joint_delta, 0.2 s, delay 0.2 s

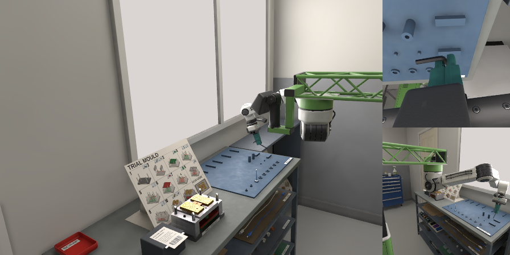R joints 69 109 -112 95 112 -86 8, 741 -323 103, -32 -4 -95, 16 -99 -1, 5. Torso joints 384. Base. Camera -3 1361 717, 58 -77 -26, -80 -59 -6

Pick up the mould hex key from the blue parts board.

R667483628686403682480496
